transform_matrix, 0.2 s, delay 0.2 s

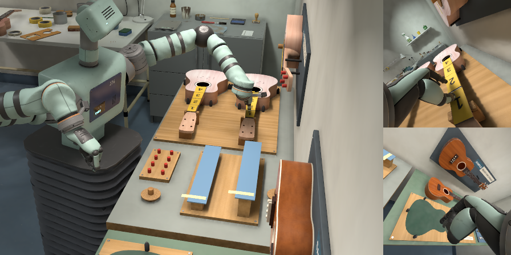R 381 -433 287, 0 0 -100, 97 -25 0, 0, tips 17 37 67, 15 39 104, 5 37 62. L 495 457 91, 12 22 -97, 43 -89 -15, 13, tips 14 -33 104, 14 -81 106, 6 -37 58. Base. Camera 1005 -1165 934, -38 79 -49, 90 44 2
right matrix: 0.251 0.968 0.002 0.381 0.968 -0.251 0.004 -0.433 0.005 0.001 -1.000 0.287; gripper: 0.000; thumb: 0.017 0.037 0.067; index: 0.015 0.039 0.104; middle: 0.005 0.037 0.062
left matrix: 0.896 0.428 0.120 0.495 0.396 -0.890 0.225 0.457 0.203 -0.154 -0.967 0.091; gripper: 0.013; thumb: 0.014 -0.033 0.104; index: 0.014 -0.081 0.106; middle: 0.006 -0.037 0.058
base: 0.000 0.000 0.000

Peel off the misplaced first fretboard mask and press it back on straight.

right matrix: 0.251 0.968 0.002 0.381 0.968 -0.251 0.005 -0.434 0.005 0.000 -1.000 0.287; index: 0.015 0.040 0.105
left matrix: 0.919 0.389 -0.062 0.499 0.393 -0.896 0.205 0.469 0.024 -0.213 -0.977 0.090; gripper: 0.015; index: 0.018 -0.086 0.105
